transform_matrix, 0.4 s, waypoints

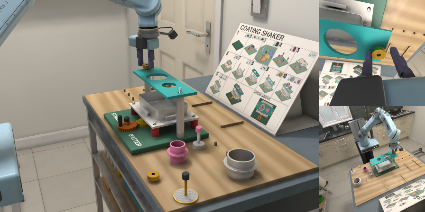R 627 175 1045, 1 -1 -100, -36 93 -1, 39. Camera 200 -891 1367, 36 85 -38, 92 -40 -2
matrix: -0.932 -0.362 0.009 0.627 -0.362 0.932 -0.010 0.175 -0.005 -0.013 -1.000 1.045; gripper: 0.039

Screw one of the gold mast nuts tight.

matrix: -0.243 -0.970 0.006 0.638 -0.970 0.243 -0.001 0.187 0.000 -0.006 -1.000 1.043
